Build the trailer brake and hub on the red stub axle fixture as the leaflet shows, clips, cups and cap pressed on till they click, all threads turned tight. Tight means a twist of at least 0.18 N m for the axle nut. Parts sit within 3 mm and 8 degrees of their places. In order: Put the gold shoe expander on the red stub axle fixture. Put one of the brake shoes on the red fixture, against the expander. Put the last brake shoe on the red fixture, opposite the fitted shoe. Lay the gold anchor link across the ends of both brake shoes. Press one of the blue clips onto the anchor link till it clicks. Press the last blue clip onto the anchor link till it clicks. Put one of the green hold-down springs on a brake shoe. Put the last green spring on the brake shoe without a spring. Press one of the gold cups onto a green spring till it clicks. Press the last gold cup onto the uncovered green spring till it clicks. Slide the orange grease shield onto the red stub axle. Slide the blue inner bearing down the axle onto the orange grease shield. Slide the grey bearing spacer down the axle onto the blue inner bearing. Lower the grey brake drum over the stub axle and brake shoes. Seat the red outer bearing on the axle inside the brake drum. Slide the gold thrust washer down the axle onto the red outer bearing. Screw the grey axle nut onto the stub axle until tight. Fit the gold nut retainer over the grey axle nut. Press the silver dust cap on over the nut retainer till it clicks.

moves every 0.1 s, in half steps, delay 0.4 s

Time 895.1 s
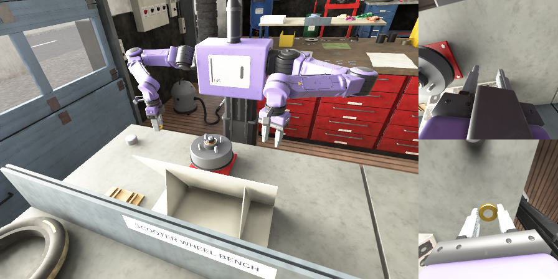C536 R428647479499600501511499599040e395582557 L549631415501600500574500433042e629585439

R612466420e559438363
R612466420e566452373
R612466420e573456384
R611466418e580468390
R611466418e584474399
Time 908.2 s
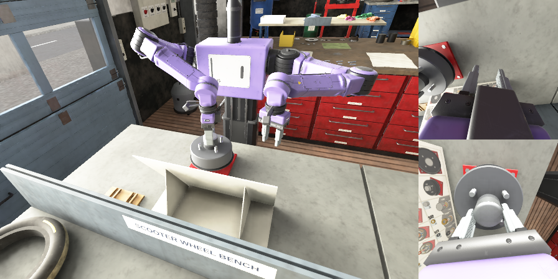C536 R492636433500600499511501599059e432548482 L550630416501600500574500433042e629585439

hold
hold
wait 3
R499496502
R498488501
R499478498
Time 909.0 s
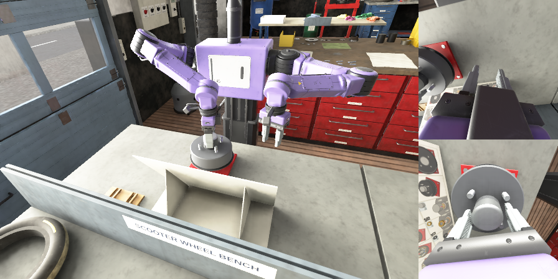C536 R492639433500600500510500599072e432550481 L550631415501600500574500433042e629585439

R499460498
R500448500
R500446500
R501458502
R500476500
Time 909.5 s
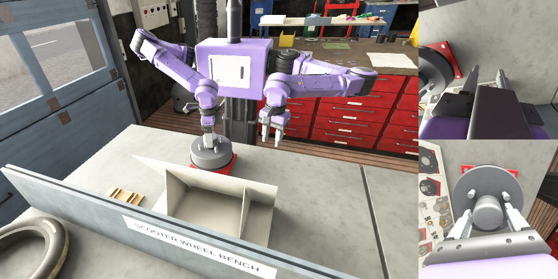C536 R492637433500600500510500599072e432549482 L549630415501600500574500433042e629585439

hold
hold
R500500500500502500460
R501500502500500500460
R501500502500500500460
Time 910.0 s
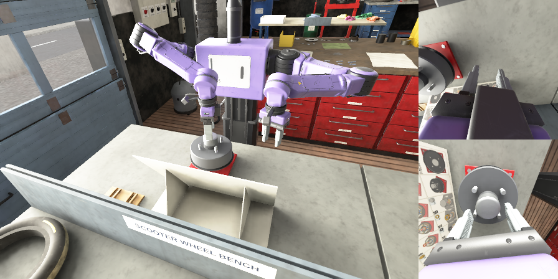C536 R492628433500600500510500599072e432545485 L550630415501600500574500433042e629585439

R500500500500500500468
hold
hold
hold
R500506500
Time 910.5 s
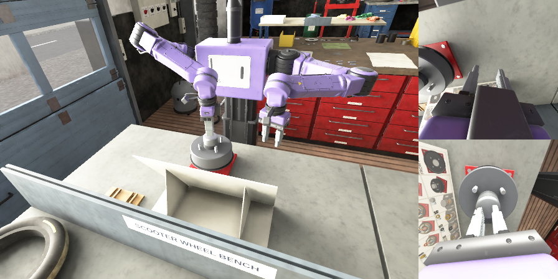C536 R492628433500600500511500599020e432544485 L549630415501600500574500433042e629585439

R500510500
R498518501e498512492
R498520501e496512493
R501522502e498514492
R501522502
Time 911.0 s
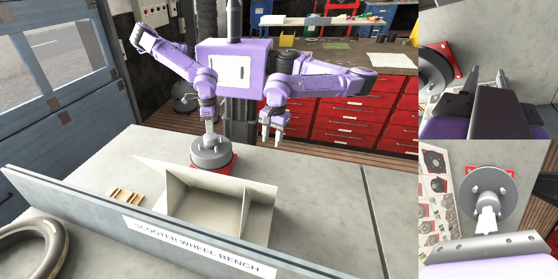C536 R492628433500600500511500599000e432544485 L550630415501600500574500433042e629585439

R501520502
R501524502
hold
hold
hold
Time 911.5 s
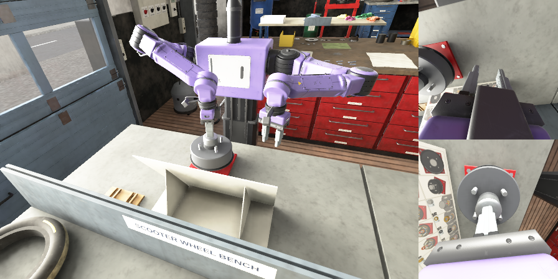C536 R492631433500600500511500599000e432546484 L549630415501600500574500433042e629585439

R501510502
R501496502
R501480502
R502462506500500500540
R507432517500500500500e496470522
R510412526e497460530
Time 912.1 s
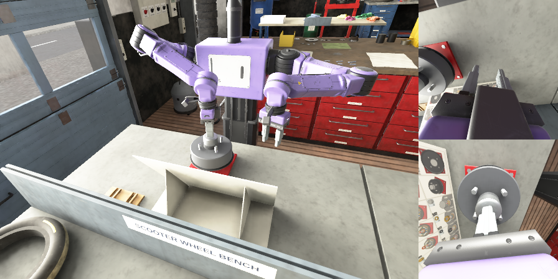C536 R492631433500600499511501599000e432546484 L550631415501600500574500433042e629585439

R511414528e497462530
R506434521
R503464511
R501484504
hold
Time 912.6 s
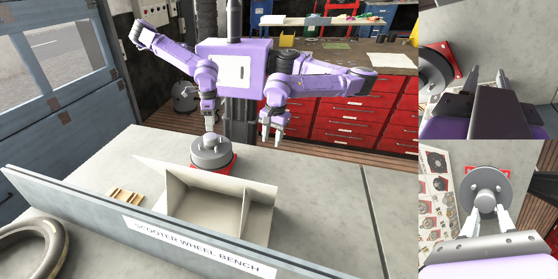C536 R493618436500600500511500599040e431540489 L550630415501600500574500433042e629585439

hold
hold
hold
hold
hold
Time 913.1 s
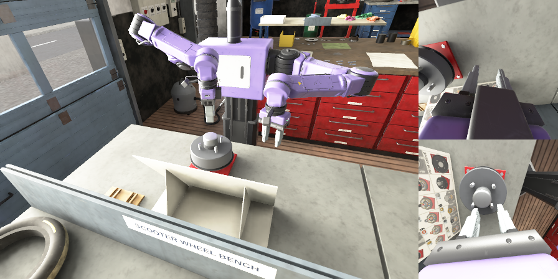C536 R493613438500600500511500599040e431538490 L549631415501600500574500433042e629585439

hold
hold
hold
hold
hold
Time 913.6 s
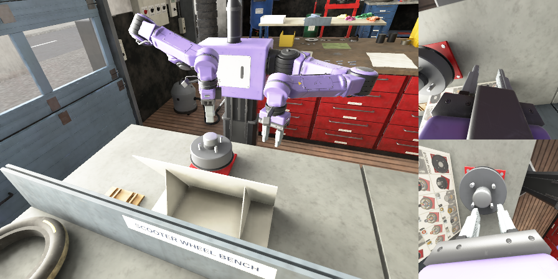C536 R493613438500600500511500599040e431538490 L549631415501600500574500433042e629585439

hold
hold
hold
hold
hold
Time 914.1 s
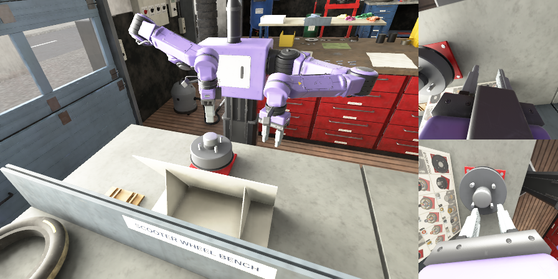C536 R493613438500600500511500599040e431538490 L549631415501600500574500433042e629585439

done
